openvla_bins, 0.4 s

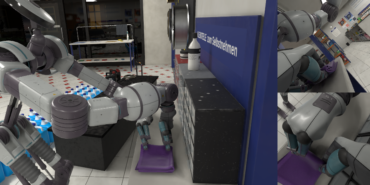R 133 248 1011, 9 91 -41, 10 41 91, 0, tips 23 41 154, 28 65 155, 9 56 78. L 34 246 1020, 16 90 -41, 11 40 91, 0, tips 20 -48 153, 24 -73 155, 9 -55 79. Camera 1422, -5 -95 -31

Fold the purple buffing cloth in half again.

128 123 133 101 129 131 0 128 128 128 128 128 128 128 128 128 128 122 132 100 129 131 0 128 128 128 128 128 128 128 128 128
